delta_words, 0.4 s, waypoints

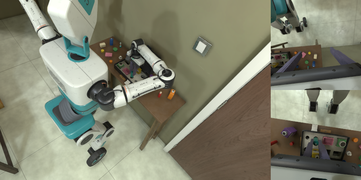R 106 895 792, 0 100 0, -66 0 75, 22. L -272 718 1059, 0 100 0, -70 0 71, 128. Base. Camera 980, 11 81 58, 99 -14 0

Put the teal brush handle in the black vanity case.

R right 1 down 10 close 22 B500500500
